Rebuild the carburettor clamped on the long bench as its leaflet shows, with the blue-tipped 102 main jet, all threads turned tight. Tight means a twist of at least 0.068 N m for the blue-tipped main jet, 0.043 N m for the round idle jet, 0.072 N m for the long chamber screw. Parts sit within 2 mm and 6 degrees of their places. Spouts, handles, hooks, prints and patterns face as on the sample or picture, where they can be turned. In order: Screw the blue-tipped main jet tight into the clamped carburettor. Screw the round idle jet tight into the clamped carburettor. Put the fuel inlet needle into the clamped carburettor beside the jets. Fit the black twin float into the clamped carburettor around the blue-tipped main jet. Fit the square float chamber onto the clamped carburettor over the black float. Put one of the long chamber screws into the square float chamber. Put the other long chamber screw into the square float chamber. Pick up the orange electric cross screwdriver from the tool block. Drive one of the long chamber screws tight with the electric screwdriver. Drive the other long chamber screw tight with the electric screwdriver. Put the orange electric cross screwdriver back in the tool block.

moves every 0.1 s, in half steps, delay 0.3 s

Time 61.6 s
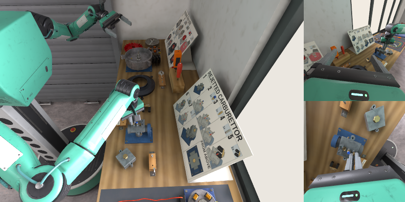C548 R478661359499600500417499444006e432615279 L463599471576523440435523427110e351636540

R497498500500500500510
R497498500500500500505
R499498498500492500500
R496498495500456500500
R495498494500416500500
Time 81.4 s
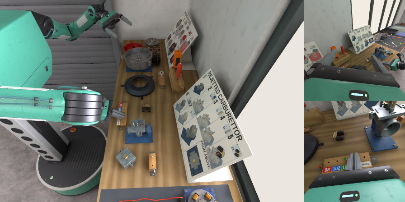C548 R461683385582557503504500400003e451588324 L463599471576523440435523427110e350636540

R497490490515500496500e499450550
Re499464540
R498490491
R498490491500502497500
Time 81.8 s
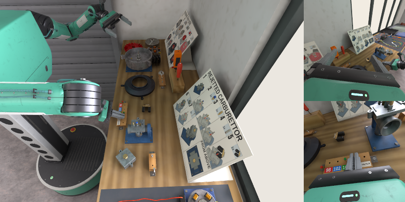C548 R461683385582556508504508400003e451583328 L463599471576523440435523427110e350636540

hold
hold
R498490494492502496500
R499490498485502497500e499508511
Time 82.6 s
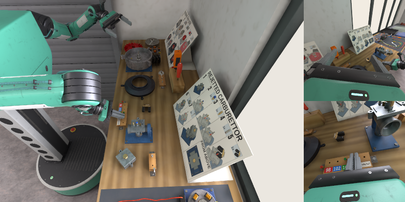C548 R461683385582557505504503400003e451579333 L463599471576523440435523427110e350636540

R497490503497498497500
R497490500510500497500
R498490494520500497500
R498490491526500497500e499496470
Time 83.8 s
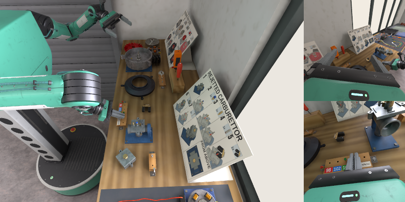C548 R461682385582556505504503400003e451579333 L463599471576523440435523427110e350636540

R497490505
hold
hold
hold
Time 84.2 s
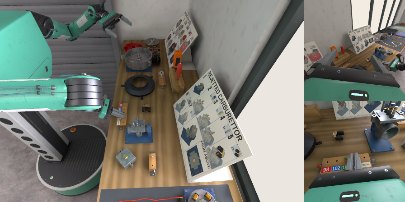C548 R461682385583556496503489401003e451583334 L463599471576523440435523427110e351636540

R497490503507498497500
R497490497515498496500
R498490494523498497500
R498490491524500498500e500496464
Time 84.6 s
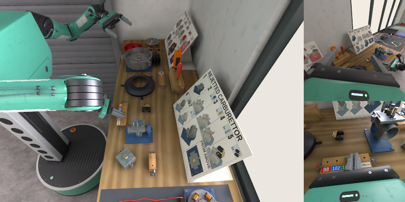C548 R461682385583556496503489401003e451583334 L463599471576523440435523427110e351636540

R497490493522500498500e498478501
R498490491515500496500e499460531
R498490494502500496500e499470534
R497490500489502496500e501492520
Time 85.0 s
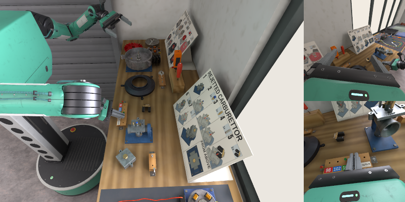C548 R461682385582557505504503400003e451584327 L463599471576523440435523427110e350636540

R497490503481502495500e500514510
R497490505476500496500e501520504
R497490505480500498500e499518506
R497490505488500497500e500514503
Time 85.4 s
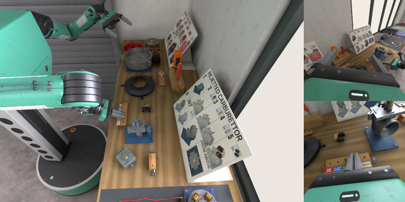C548 R461682385583556505504503400003e451579332 L463599471576523440435523427110e350636540

R497490503499498496500
R496490498510498497500
R498490494519500498500
R497490493522500498500
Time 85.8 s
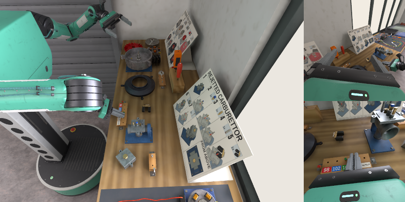C548 R461682385583556497503490401003e451583333 L463599471576523440435523427110e351636540

R497490493519500498500e500484490
R497492493513500497500e501468517
R497500497503500500500e499484521
R497502500493500501500e500500510
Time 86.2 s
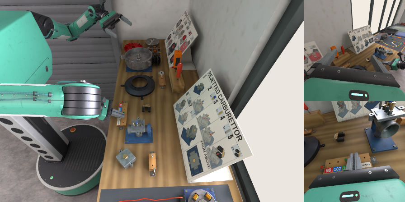C548 R461681385583556504504501400003e451584327 L463599471576523440435523427110e351636540

R497500500e499506506
Re500504497
hold
hold
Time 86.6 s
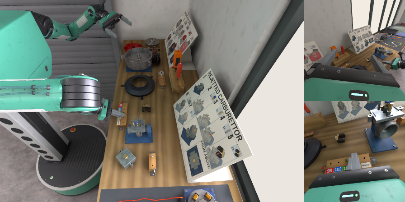C548 R461680385583555506504505400000e451581330 L463599471576523440435523427110e350636540

R497494500496500498515e500504500
R497490500492502499500e500506497
hold
hold
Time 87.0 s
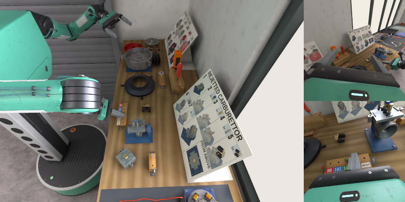C548 R461680385583555505504504400000e451581329 L463599471576523440435523427110e351636540

hold
hold
hold
hold
R502504499500500510500
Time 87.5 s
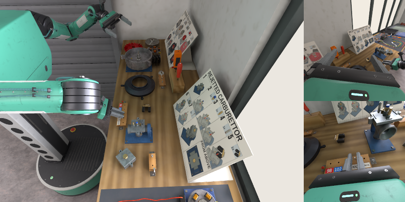C548 R461679385583555503503500400015e451582329 L463599471576523440435523427110e350636540

R503512500501500520500
R502516499501500520500 L497498497
R500516500500500513500e499510480
R499510498499500506500e499516483
hold
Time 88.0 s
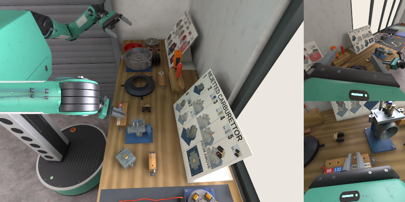C548 R462681385579561502503500400015e451581327 L463599471576523440435523427110e350635540

hold
R500496500500500500485
R499498498
hold
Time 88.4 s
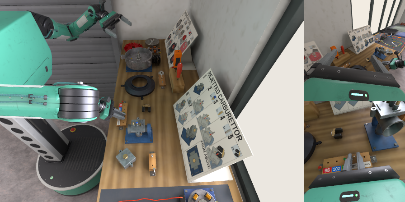C548 R462684385575566502503500400015e451583323 L463599471576523440435523427110e351636540

hold
hold
hold
R497496500501500494500
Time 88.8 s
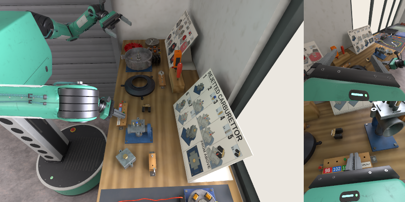C548 R462683385575566502503500400004e451582323 L463599471576523440435523427110e351636540

R497494500500500490500
R497492500497498487500
R496490501493498488500
R496488501490500488500
R496488501492500486500
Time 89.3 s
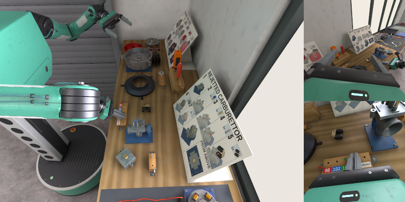C548 R462683385578563502503499400004e451584324 L463599471576523440435523427110e351636541

R497486500502500490500
R497486497515500496500e501492489
R496486495520500497500e500486490
R496486495517500496500e500480497 L496498498
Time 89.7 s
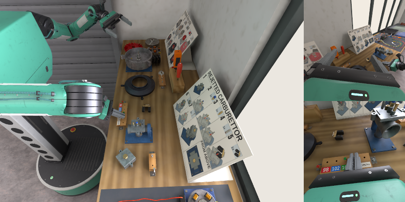C548 R461683385583556499504493400004e451586329 L463599471576523440435523427110e351636541

R497484497503500495500e500482516
R497484500491500495500
R497484500491502495500
R497484500496500495500
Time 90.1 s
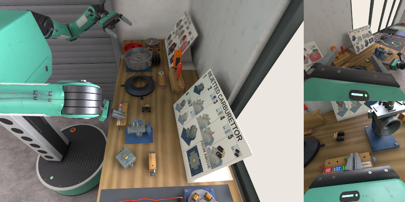C548 R461683385582557506504505400004e451584327 L463599471576523440435523427110e350636540

hold
R496484498
R496484498498500494500
R496484501488502494500
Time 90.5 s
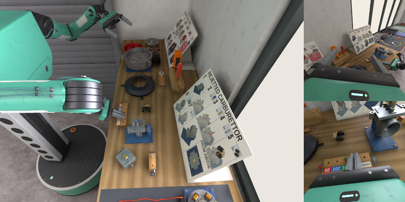C548 R462683385582557503504500400004e451583330 L463599471576523440435523427110e350636540

R497486503481502495500
R497486503489500496500
R497486500506498495500
R496486495520498497500e500496474
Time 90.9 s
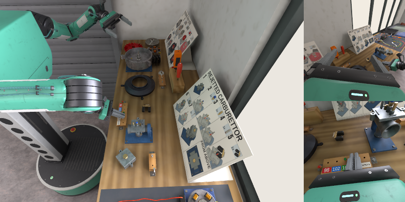C548 R462683385582557499503494400004e451582332 L463599471576523440435523427110e350636540

R495486494527500496500e499500470
R495486494525500496500e498490488
R496486495e499480511
R496486498495500497500e498490520
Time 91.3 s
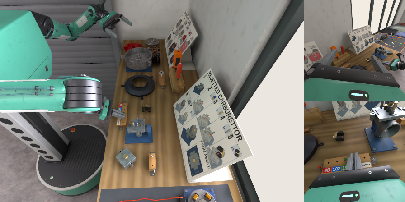C548 R462682385582557503504500400004e451582331 L463599471576523440435523427110e350636540

R496486501483502495500e500504513
R496486501486500496500e499508508
Re500500503
hold
